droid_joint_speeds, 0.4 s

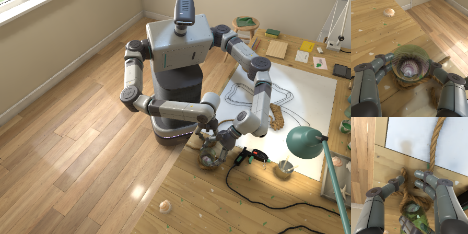R joints 108 17 -71 71 -107 101 164, 704 -23 24, 8 -1 -100, 39 92 2, 20, tips 0 -19 146, 12 18 146, -12 18 146. L joints 113 17 -91 51 -51 57 -149, 819 -62 62, 13 -72 -68, -99 -17 0, 66, tips 0 43 145, 12 -39 146, -12 -40 147. Torso joints 54. Camera 1262 -301 945, -62 14 -77, 26 96 -4

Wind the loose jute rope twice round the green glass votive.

[0.07, 0.08, 0.02, 0.05, 0.09, 0.07, -0.49, 0.83, 0.000, 0.000, 0.000, 0.000, 0.000, 0.000, 0.000, 0.000, 0.000, 0.00, 0.00, 0.00, 0.00, 0.00, 0.00, 0.00, 0.60, 0.000, 0.000, 0.000, 0.000, 0.000, 0.000, 0.000, 0.000, 0.000, 0.000]
